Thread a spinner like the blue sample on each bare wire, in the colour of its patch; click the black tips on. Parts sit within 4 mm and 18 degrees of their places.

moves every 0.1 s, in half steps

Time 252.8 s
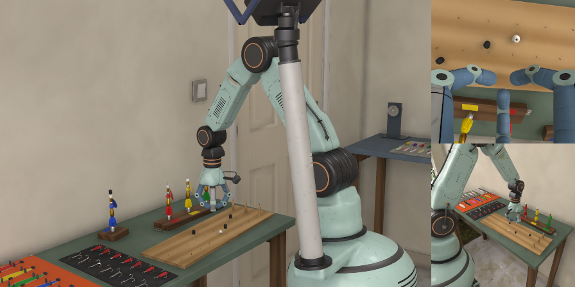C513 R493655672500600500416500445020t500482632i516509632m484509632e532524632

R536572441500444500500
R525550459500460500500
R513526478500478500500
R504510492
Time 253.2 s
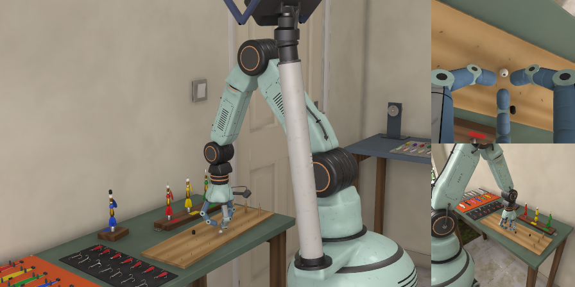C513 R498665664500600500433500426020t500482632i516509632m484509632e529526633

R500502498
hold
hold
R500508500
R500516500
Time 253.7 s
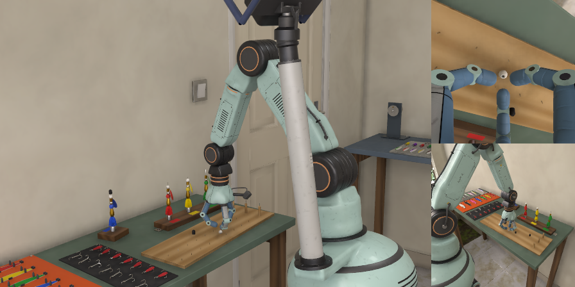C513 R498666664500600500433500426020t500482632i516509632m484509632e529527634

R500522500
R500524500
R500520500
R500512500t500505500i496498500m504498500
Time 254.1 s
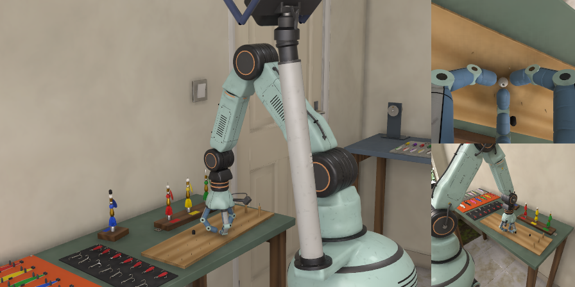C513 R498670664500600500433500426020t500482632i516509632m484509632e526530636

R500508500
Rt500505500i496498500m504498500
Rt500504500i496498500m504498500
Rt500504500i496498500m504497500
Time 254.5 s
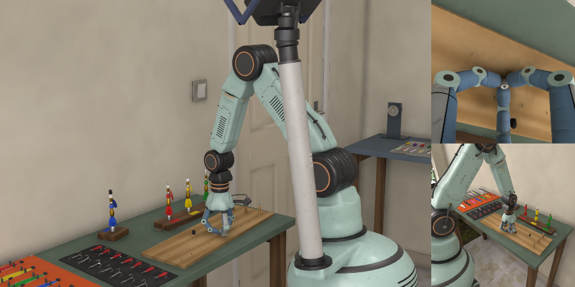C513 R498671664500600500433500426010t500488632i512507633m489507633e526530637

R500500500t500499500i499500500m500499500
Rt500501498i497498497m503498497
R500500500t500502497i496497496m504498496
R500492502t500503498
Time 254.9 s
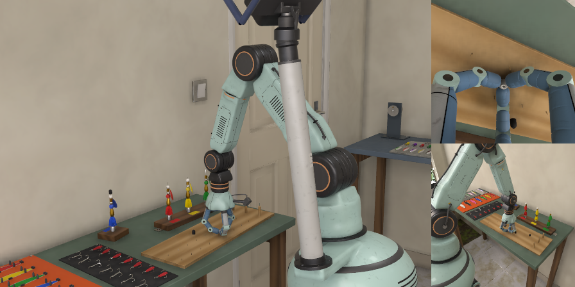C513 R498671664500600500433500426008t500488632i511506632m489506632e526530637

R498478506t500503499i496498498m504498498
R495448526
R491422548
R488412570
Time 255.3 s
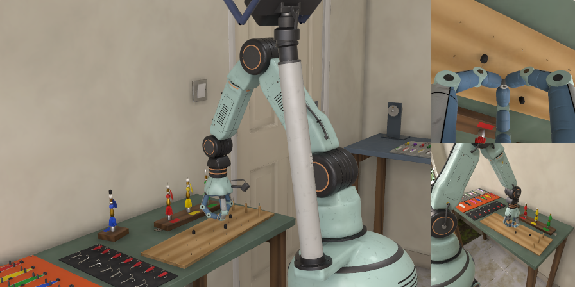C513 R497658672500600500433500426007t500489632i510506632m490506632e531526634

R484412586
R483412596
R483416598
R481426603
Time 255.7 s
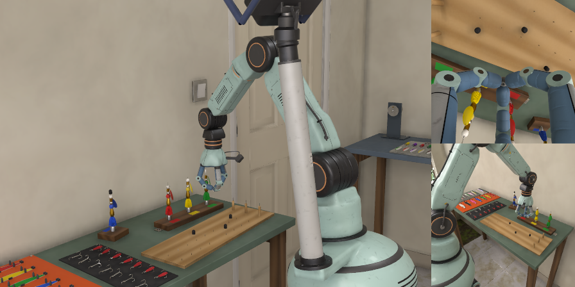C513 R493639692500600500433500426007t500489632i510506632m490506632e535524635

R479438613500498500500
R477462623
R477486625
R477498621
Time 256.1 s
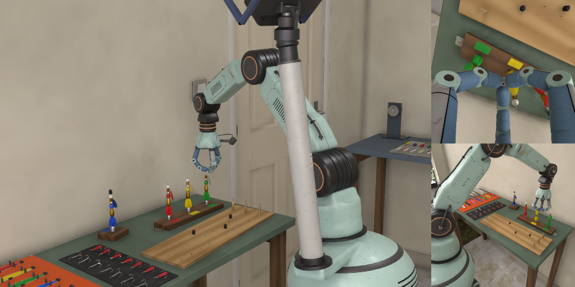C513 R489632718500600499433500426007t500489632i510506632m490506632e532534648

R481502607
R488502572
R493502538
R496500514
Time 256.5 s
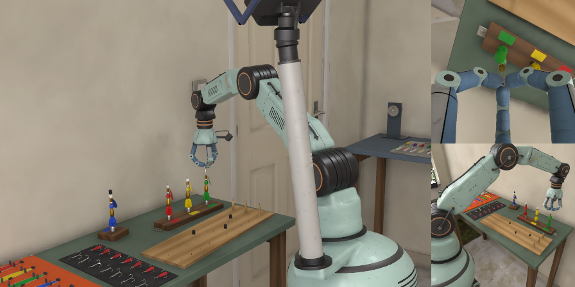C513 R487632732500600499433500426007t500489632i510506632m490506632e529546659

hold
hold
hold
R500504500
R500506500
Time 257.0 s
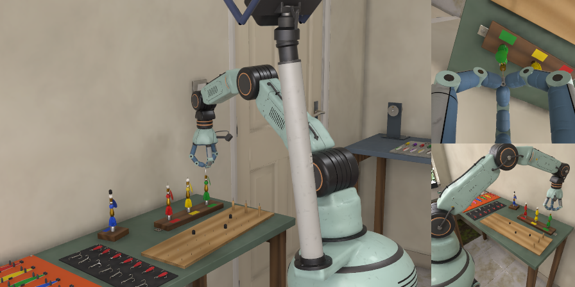C513 R487632732500600500433500426007t500489632i510506632m490506632e529547659

R500508500
R500508500
R500506500
R500506500
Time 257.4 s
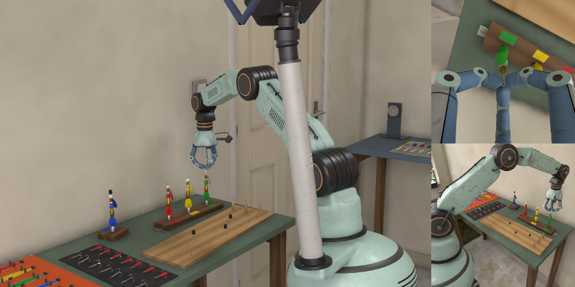C513 R487634732500600500433500426007t500489632i510506632m490506632e529547659

hold
hold
hold
R500508500
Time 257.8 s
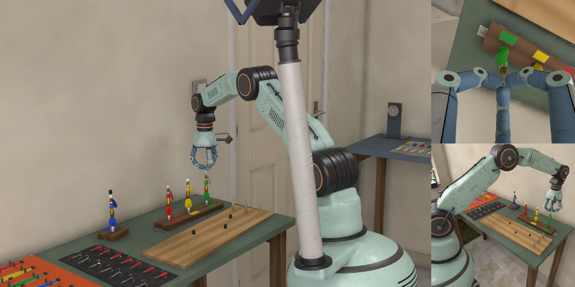C513 R487634732500600500433500426007t500489632i510506632m490506632e529547659

R500516500
R500520500
R500520500t500502499i498498498m503499498
R500514500t500501499i499499499m501499499
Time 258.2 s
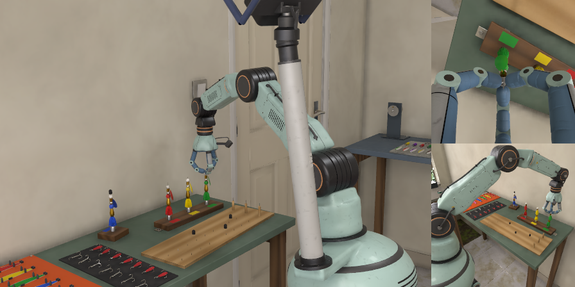C513 R487639732500600500433500426007t500489632i510506632m490506632e528549660

R500506500t500499500i501500500m499500500
R500502500t500496500i503502500m497502500
Rt500494500i505503500m495503500
Rt500494500
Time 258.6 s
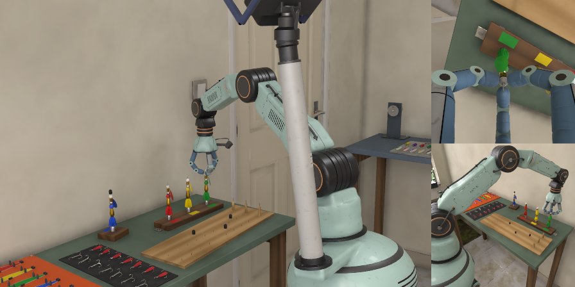C513 R487639732500600500433500426015t500484632i514508632m486508632e528549660

hold
R500498500t500498501
R500488500
R502476498m499501500
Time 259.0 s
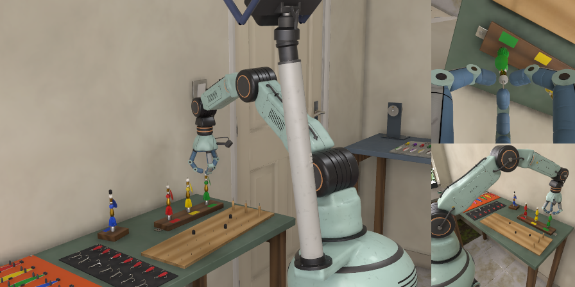C513 R487637732500600500433500426020t500481633i515509632m485509632e528549660

R508464490
R517462476
R535488447
R550524423
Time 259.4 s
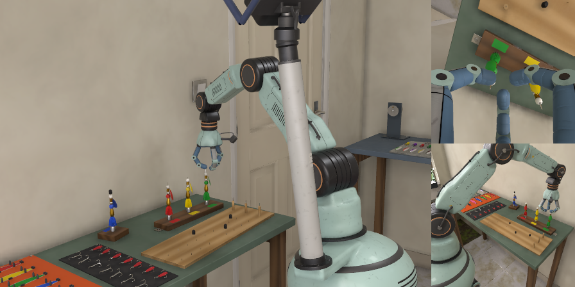C513 R492633724500600500433500426021t500481633i515509632m484510632e532540654

R558552412
R558570414
R556582418
R550588425
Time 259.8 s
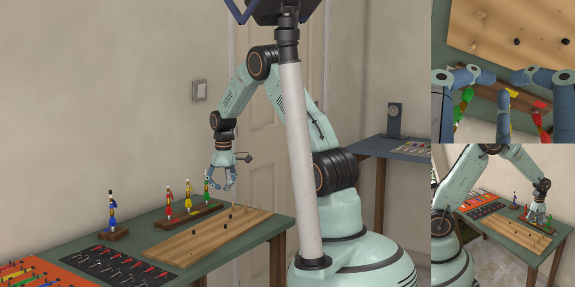C513 R504649706500600500433500426021t500481633i515509632m484510632e536531646

R535588445
R519582469
R508556488
R504530496
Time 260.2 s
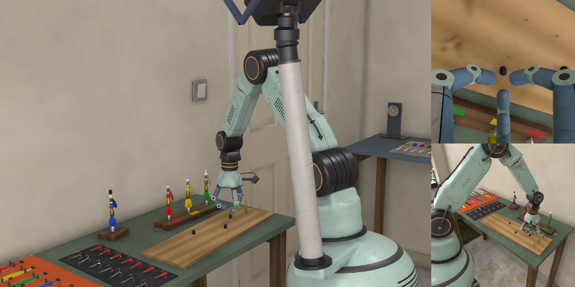C513 R508663700500600500433500426021t500481633i515509632m484510632e534534649

R500510500
R500504500
hold
hold
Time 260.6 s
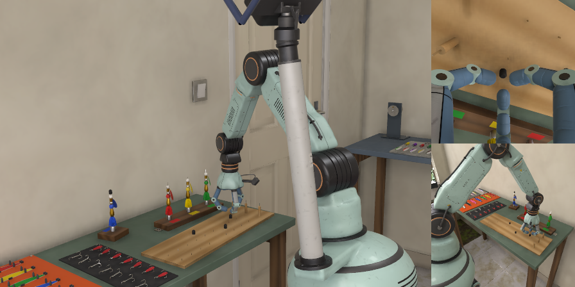C513 R508665700500600500433500426021t500481633i515509632m484510632e534535650

R500506500
R500516500
R500524500
R500524502
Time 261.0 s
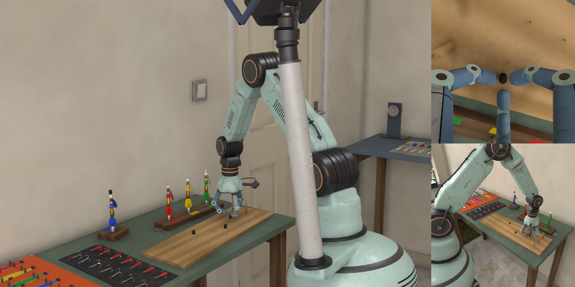C513 R508669700500600500433500426021t500481633i515509632m484510632e533537652

R500518500
R500514500t500506500i496498501m504498501
R500508500
R500504500t500505500i496498500m504497500
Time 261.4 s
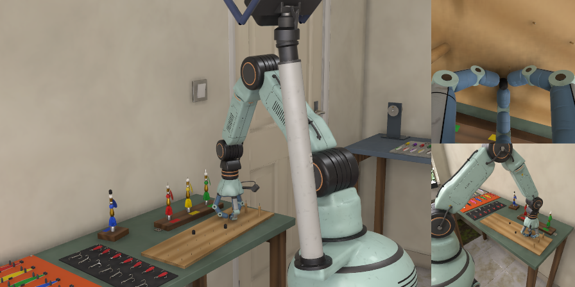C513 R508671700500600500433500426013t500487633i513507633m487508633e532538653

Rt500505500i495497500m505497500
Rt500505500i495497500m505497500
Rt500500499i499500500m501499500
Rt500501498i497498497m503498497
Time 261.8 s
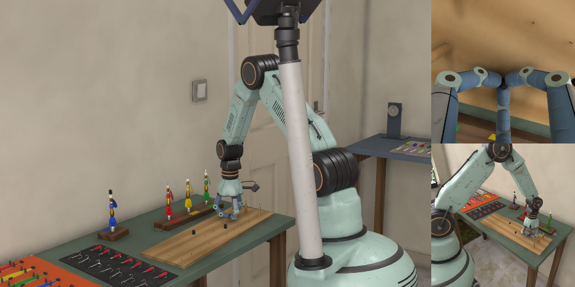C513 R508671700500600500433500426008t500488633i510506634m489506634e532538653

R500502500t500503497i494497495m506497495
R500494500t500505497i494497495m506496495
R498482502t500504497m506497496
R496456504
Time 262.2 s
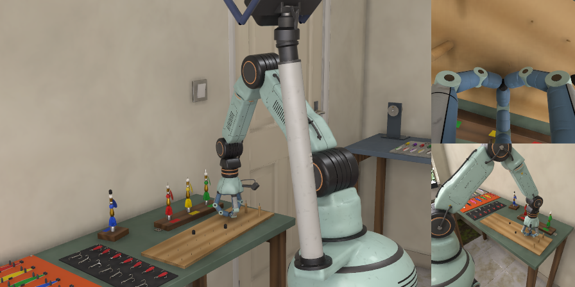C513 R507668700500600500433500426006t500489632i510505632m490506632e532538652

R494432510
R483416526
R469410545
R460414561
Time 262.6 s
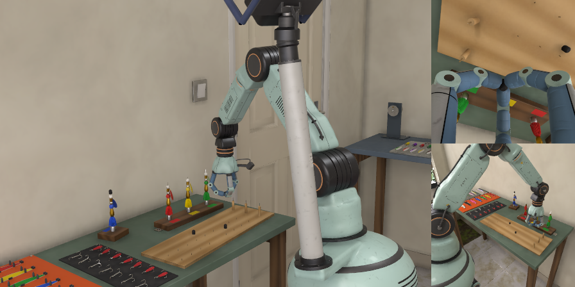C513 R503650707500600500433500426006t500489632i510505632m490506632e535532647

R454418569
R450424573
R450430575
R450448575
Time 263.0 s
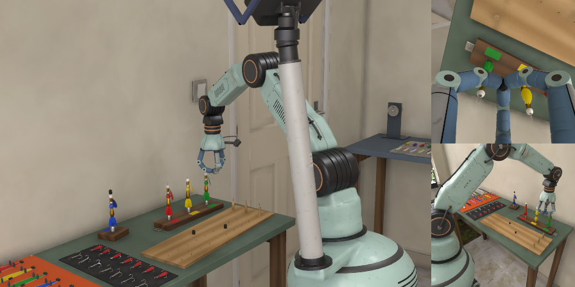C513 R492633723500600500433500426006t500489632i510505632m490506632e533537652

R454466569
R467492547
R483510526
R494512510
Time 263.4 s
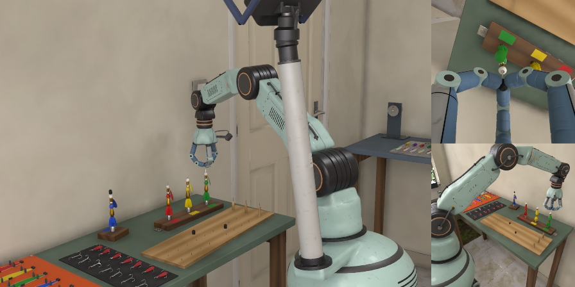C513 R486632732500600500433500426006t500489632i510505632m490506632e529547659

hold
hold
hold
R500506500
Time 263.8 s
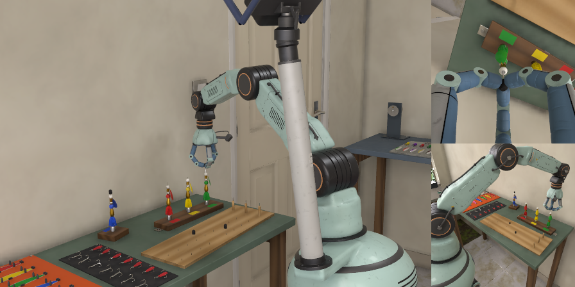C513 R486632732500600500433500426006t500489632i510505632m490506632e529547659

R502510500
R502510500
R500510500t500503498i495498497m505496496
R500512500
